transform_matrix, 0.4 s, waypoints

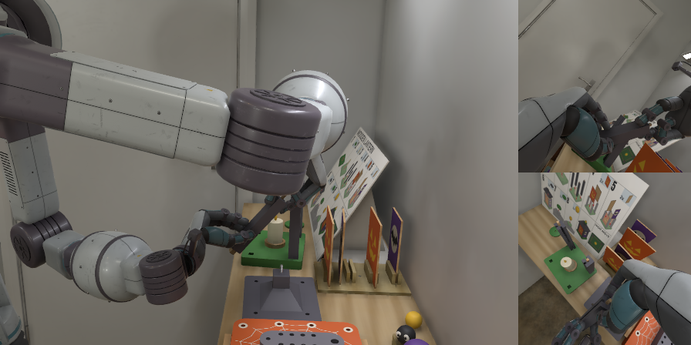R 584 122 1026, -61 9 -78, 79 11 -60, 9, tips 21 37 153, 23 77 155, 9 55 80. L 503 125 964, 93 34 -17, 28 -91 -30, 20, tips 22 -37 153, 30 -74 153, 6 -81 155. Base. Camera 335 -972 1414, 17 95 -27, 98 -17 2
right matrix: -0.033 0.789 -0.613 0.584 0.990 0.111 0.090 0.122 0.139 -0.604 -0.785 1.026; gripper: 0.009; thumb: 0.021 0.037 0.153; index: 0.023 0.077 0.155; middle: 0.009 0.055 0.080
left matrix: 0.255 0.278 0.926 0.503 -0.235 -0.911 0.338 0.125 0.938 -0.303 -0.167 0.964; gripper: 0.020; thumb: 0.022 -0.037 0.153; index: 0.030 -0.074 0.153; middle: 0.006 -0.081 0.155
base: 0.000 0.000 0.000

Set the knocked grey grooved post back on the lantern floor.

right matrix: -0.033 0.789 -0.614 0.584 0.990 0.111 0.090 0.122 0.139 -0.605 -0.784 1.027; gripper: 0.000; thumb: 0.022 0.050 0.149; index: 0.025 0.062 0.151; middle: 0.009 0.056 0.078
left matrix: 0.284 0.205 0.937 0.466 -0.239 -0.931 0.276 0.123 0.928 -0.303 -0.216 0.982; gripper: 0.040; thumb: 0.022 -0.027 0.153; index: 0.030 -0.087 0.155; middle: 0.006 -0.089 0.155
